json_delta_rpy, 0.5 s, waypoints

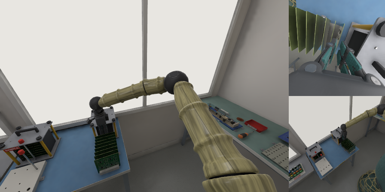R 753 112 1025, -1 0 -100, 100 9 -1, 13. Base. Camera 137 -24 1615, 85 -23 -48, -26 -97 0

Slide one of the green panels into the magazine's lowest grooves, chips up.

{"arm": {"position": {"x": 4.2, "y": -0.3, "z": -41.0}, "rotation": {"roll": -0.1, "pitch": -0.4, "yaw": 0.5}}, "base": {"forward": 0.1, "left": 0.0, "turn_left": 0.0}}
